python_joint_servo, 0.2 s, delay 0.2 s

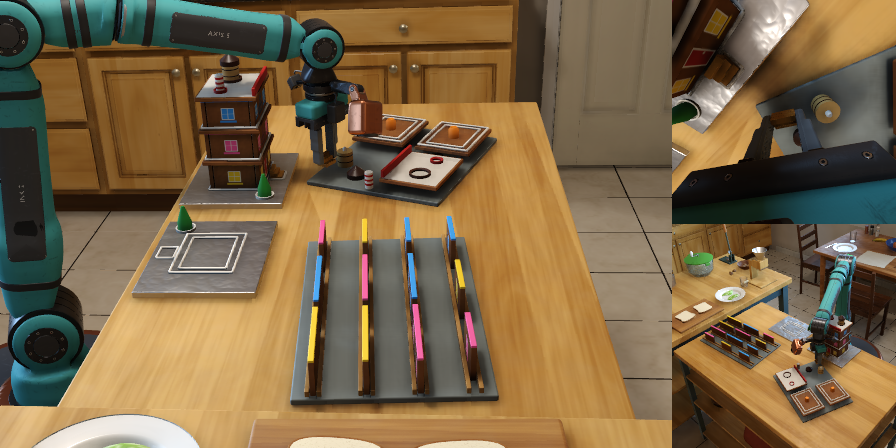R joints -34 0 105 0 75 54, 548 332 914, 0 0 -100, 33 94 0, 32. Base. Camera 1120 -1228 1597, -30 84 -45, 95 31 -5
arm.servo_j([-0.600, -0.002, 1.828, -0.004, 1.311, 0.934])
arm.gripper.move(0.032)
base.move(0.000, 0.000, 0.000)

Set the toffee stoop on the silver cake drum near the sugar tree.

arm.servo_j([-0.568, -0.058, 1.665, -0.003, 1.534, 1.343])
arm.gripper.move(0.030)
